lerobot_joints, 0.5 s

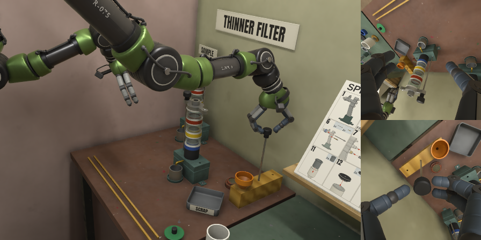R joints -1 38 54 -23 -58 -143, 747 -244 243, 0 1 -100, -87 50 1, 34, tips 0 -26 130, 12 25 131, -12 25 131. L joints -18 -11 126 -22 -91 -95, 445 100 288, 23 -40 -89, 47 84 -26, 90, tips 0 54 146, 12 -53 147, -12 -53 147. Torso joints 827. Base. Camera -16 -846 695, 52 74 -42, 83 -55 5
{"right_j1.pos": -1.0, "right_j2.pos": 38.0, "right_j3.pos": 53.5, "right_j4.pos": -22.7, "right_j5.pos": -58.0, "right_j6.pos": -142.7, "right_grip.pos": 27, "right_thumb_x.pos": 0.0, "right_thumb_y.pos": -25.9, "right_thumb_z.pos": 129.8, "right_index_x.pos": 11.5, "right_index_y.pos": 25.1, "right_index_z.pos": 130.7, "right_middle_x.pos": -11.5, "right_middle_y.pos": 25.0, "right_middle_z.pos": 131.2, "left_j1.pos": -18.2, "left_j2.pos": -10.8, "left_j3.pos": 126.2, "left_j4.pos": -21.9, "left_j5.pos": -91.0, "left_j6.pos": -95.2, "left_grip.pos": 71, "left_thumb_x.pos": 0.0, "left_thumb_y.pos": 54.3, "left_thumb_z.pos": 145.8, "left_index_x.pos": 11.5, "left_index_y.pos": -52.8, "left_index_z.pos": 146.7, "left_middle_x.pos": -11.5, "left_middle_y.pos": -53.0, "left_middle_z.pos": 146.7, "t1.pos": 827.0, "forward.pos": 0.0, "left.pos": 0.0, "turn_left.pos": 0.0}

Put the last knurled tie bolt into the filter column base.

{"right_j1.pos": -1.0, "right_j2.pos": 37.9, "right_j3.pos": 53.1, "right_j4.pos": -22.8, "right_j5.pos": -57.4, "right_j6.pos": -142.4, "right_grip.pos": 18, "right_thumb_x.pos": 0.0, "right_thumb_y.pos": -20.9, "right_thumb_z.pos": 129.8, "right_index_x.pos": 11.5, "right_index_y.pos": 20.6, "right_index_z.pos": 130.7, "right_middle_x.pos": -11.5, "right_middle_y.pos": 19.1, "right_middle_z.pos": 131.2, "left_j1.pos": -18.2, "left_j2.pos": -10.8, "left_j3.pos": 126.2, "left_j4.pos": -21.9, "left_j5.pos": -91.0, "left_j6.pos": -95.2, "left_grip.pos": 71, "left_thumb_x.pos": 0.0, "left_thumb_y.pos": 53.7, "left_thumb_z.pos": 145.6, "left_index_x.pos": 11.5, "left_index_y.pos": -53.0, "left_index_z.pos": 147.0, "left_middle_x.pos": -11.5, "left_middle_y.pos": -53.0, "left_middle_z.pos": 146.9, "t1.pos": 827.0, "forward.pos": -0.2, "left.pos": 0.0, "turn_left.pos": 0.0}
